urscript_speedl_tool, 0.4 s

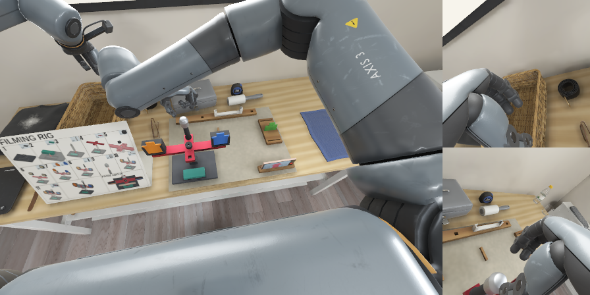R -132 391 395, 4 100 2, 75 -5 66, 46, tips 17 15 123, 26 78 125, 6 78 124, -13 40 67. L -405 342 508, 0 100 0, 64 0 -77, 40, tips 17 -18 123, 26 -75 124, 6 -75 125, -13 -40 67. Base. Head -10 58. Camera 700, 0 85 53, 100 0 0

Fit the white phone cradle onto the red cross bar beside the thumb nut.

speedl(in_tool([0.023, 0.163, 0.047, -0.01, 0.03, -0.52]), a=5) # right
rq_move(132) # right
set_thumb([0.000, 0.000, 0.000]) # right
set_index([0.000, 0.000, 0.000]) # right
set_middle([0.000, 0.000, 0.000]) # right
set_ring([0.000, 0.000, 0.000]) # right
speedl(in_tool([0.000, 0.000, 0.000, 0.00, 0.00, 0.00]), a=5) # left
rq_move(149) # left
set_thumb([0.000, 0.000, 0.000]) # left
set_index([0.000, 0.000, 0.000]) # left
set_middle([0.000, 0.000, 0.000]) # left
set_ring([0.000, 0.000, 0.000]) # left
set_base([0.000, 0.000, 0.000])
set_head([0.00, 0.00])
